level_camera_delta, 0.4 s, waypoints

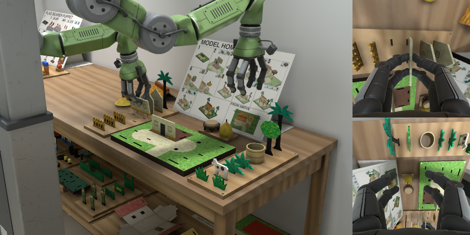R 208 348 1171, 0 100 0, -73 0 -69, 58, tips 18 -37 147, 18 36 147, -18 36 147, -18 -36 147. L -134 465 1414, 16 98 15, 71 -22 67, 0, tips 18 6 146, 18 -9 146, -18 -9 146, -18 6 145. Base. Camera 535, 0 35 93, 100 0 0

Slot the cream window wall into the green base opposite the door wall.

R500500500500500500501t500500500i500500500m500500500r500500500 L549485445495500505500t500475485i500536475m500535476r500468478 B500500500
